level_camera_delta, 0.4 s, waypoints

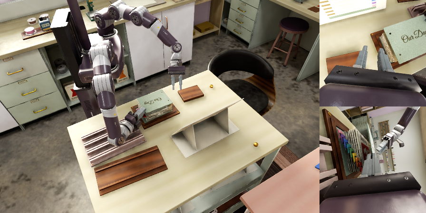R -142 924 838, 54 4 84, 5 -100 2, 3. L 49 906 986, -1 74 -67, -100 1 3, 30. Base. Camera 1011, -4 73 68, 100 6 0

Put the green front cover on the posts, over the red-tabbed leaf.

R502491501494500510497 L500500500 B500500500
